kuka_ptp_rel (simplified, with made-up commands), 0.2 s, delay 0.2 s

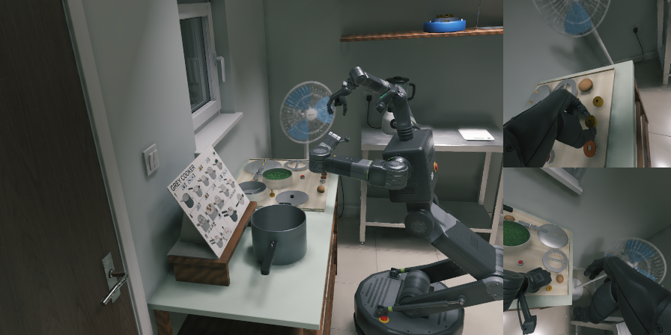R joints 152 53 -94 104 95 -101 60, 460 -262 332, 0 0 -100, 98 -21 0, 63, tips 15 7 124, 24 86 125, 7 86 125, -10 41 65, -21 39 59. L joints 104 -2 -90 84 62 -66 55, 508 -188 37, 0 0 -100, -79 61 0, 10, tips 15 -30 124, 15 -65 125, 6 -44 66, -10 -41 58, -22 -41 53. Torso joints 157. Base. Camera -188 1783 911, 47 -80 -38, -87 -48 -7

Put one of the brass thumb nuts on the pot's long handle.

R: PTP_REL {A1 0.15, A2 0.03, A3 0.08, A4 -0.12, A5 0.06, A6 -0.11, A7 -0.12}
R: GRIP(63.2)
L: PTP_REL {A1 3.01, A2 5.15, A3 1.01, A4 5.08, A5 1.06, A6 -5.32, A7 6.35}
L: GRIP(0.0)
L: SET_thumb({thumb_x 0.8, thumb_y -1.2, thumb_z -0.7})
L: SET_index({index_x 0.4, index_y 1.4, index_z -0.7})
SET_torso({t1 -0.9})
